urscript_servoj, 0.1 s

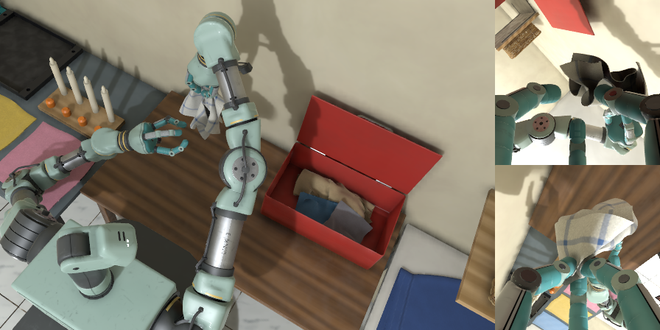R joints 120 -8 -71 38 150 -136 -78, 548 84 374, 15 20 -97, -99 -4 -16, 3, tips 0 -9 148, 6 6 148, -9 7 149. L joints 23 45 -24 121 -49 22 11, 487 119 218, 44 -83 35, 88 47 1, 39, tips 0 28 146, 24 -14 147, -24 -14 147. Torso joints 245. Base. Camera -84 -304 1232, 49 18 -85, 49 -87 10
servoj([2.0938, -0.1394, -1.2439, 0.6696, 2.6183, -2.3694, -1.3694]) # right
rq_move(250) # right
set_thumb([0.000, -0.009, 0.148]) # right
set_index([0.006, 0.006, 0.148]) # right
set_middle([-0.009, 0.007, 0.149]) # right
servoj([0.4072, 0.7880, -0.4107, 2.1104, -0.8482, 0.3879, 0.1855]) # left
rq_move(185) # left
set_thumb([0.000, 0.028, 0.146]) # left
set_index([0.024, -0.014, 0.147]) # left
set_middle([-0.024, -0.014, 0.147]) # left
set_torso([0.245])
set_base([0.000, 0.000, 0.0000])

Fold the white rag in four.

rq_move(225) # right
set_thumb([0.000, 0.012, 0.136]) # right
set_index([-0.018, -0.010, 0.130]) # right
set_middle([0.015, -0.008, 0.131]) # right
rq_move(184) # left
set_thumb([0.000, 0.028, 0.147]) # left
set_base([0.000, 0.000, 0.0003])
